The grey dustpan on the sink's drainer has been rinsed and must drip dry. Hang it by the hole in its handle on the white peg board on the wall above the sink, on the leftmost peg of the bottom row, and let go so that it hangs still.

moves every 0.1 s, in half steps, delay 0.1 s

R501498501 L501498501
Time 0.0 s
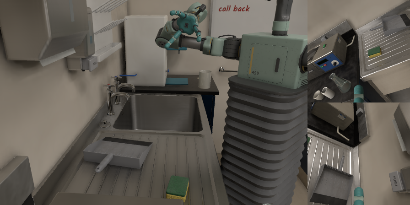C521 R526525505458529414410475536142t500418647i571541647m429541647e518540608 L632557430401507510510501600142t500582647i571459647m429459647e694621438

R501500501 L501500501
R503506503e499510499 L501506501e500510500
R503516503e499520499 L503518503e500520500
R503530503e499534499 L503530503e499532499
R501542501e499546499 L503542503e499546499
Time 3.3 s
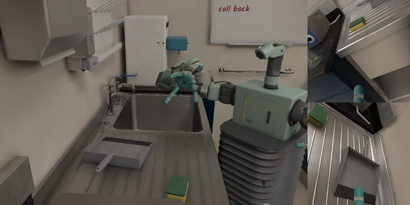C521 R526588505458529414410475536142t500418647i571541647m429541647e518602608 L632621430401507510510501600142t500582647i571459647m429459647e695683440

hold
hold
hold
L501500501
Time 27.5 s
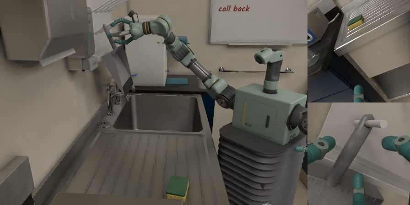C521 R454530563403517516515494599072t500456647i538522646m462521647e538559606 L632624430401507510510501600142t500582647i571459647m429459647e694688438

R571472492
R584466489
R594464488
R595464489
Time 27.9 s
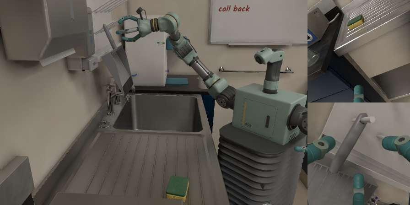C521 R464526562403516516515494599072t500456647i538522646m462522647e542555607 L632624430401507510510501600142t500582647i571459647m429459647e694688438

R591466491
R581470491
R567476494
R547482495
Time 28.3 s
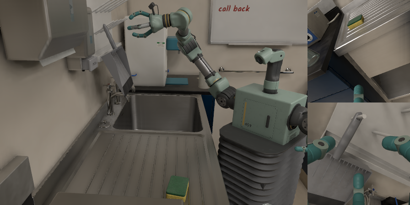C521 R477521560403516516515494599072t500456647i538522646m462522647e549550608 L632624430401507510510501600142t500582647i571459647m429459647e694688438

hold
hold
hold
hold
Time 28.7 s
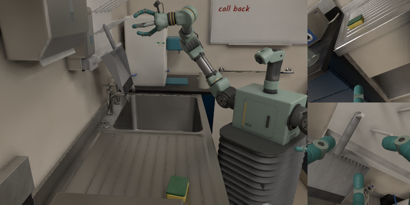C521 R482520560403516516515494599072t500456647i538522646m462522647e552548608 L632624430401507510510501600142t500582647i571459647m429459647e694688438

hold
hold
hold
hold
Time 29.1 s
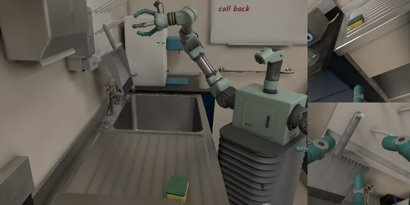C521 R482520560403517516515494599072t500456647i538522646m462522647e552548608 L632624430401507510510501600142t500582647i571459647m429459647e694688438

R503498503
hold
hold
hold
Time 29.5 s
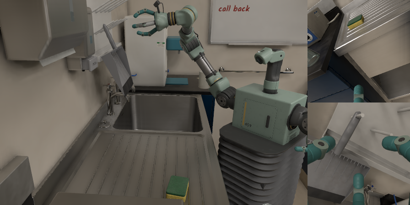C521 R482520560403517516515494599072t500456647i538522646m462522647e552548608 L632624430401507510510501600142t500582647i571459647m429459647e694688438

done
